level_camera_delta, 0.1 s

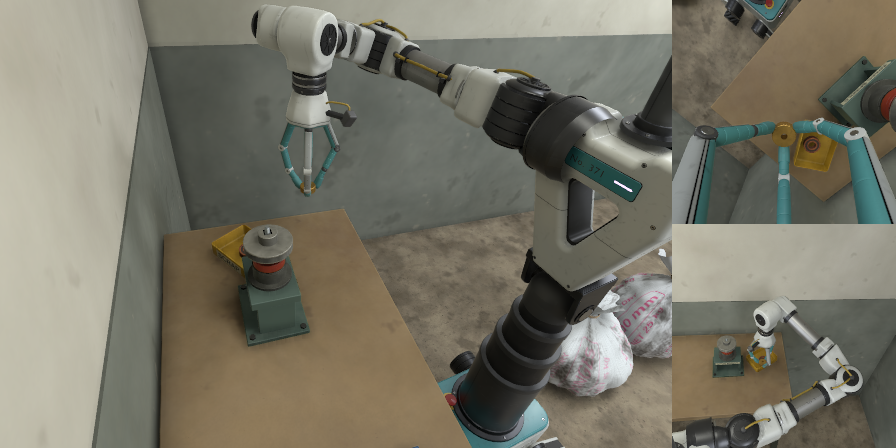R -30 463 683, 0 100 0, -85 0 -53, 25, tips 0 -19 198, 16 10 199, -16 9 199. Camera 648, 4 63 77, 100 -6 0

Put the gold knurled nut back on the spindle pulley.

R487443462501489500485t500514496i480488492m519489492
